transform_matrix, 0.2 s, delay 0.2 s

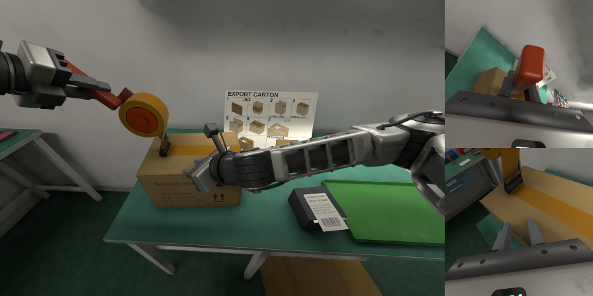R 392 83 209, 50 65 -57, 80 -60 1, 33. L 477 292 389, 77 -39 -51, 3 -77 64, 22. Base. Head 0 42. Camera 121 0 525, 74 0 -67, 0 -100 0
right matrix: 0.340 0.796 0.500 0.392 0.460 -0.605 0.651 0.083 0.821 0.009 -0.571 0.209; gripper: 0.033
left matrix: 0.641 0.026 0.767 0.477 0.503 -0.769 -0.394 0.292 0.580 0.638 -0.507 0.389; gripper: 0.022
base: 0.000 0.000 0.000
head: 0.001 0.734

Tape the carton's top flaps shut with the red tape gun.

right matrix: 0.367 0.785 0.499 0.399 0.466 -0.619 0.632 0.081 0.805 0.001 -0.593 0.197
left matrix: 0.639 0.029 0.769 0.478 0.534 -0.737 -0.415 0.347 0.554 0.676 -0.486 0.381; gripper: 0.000
head: -0.001 0.734
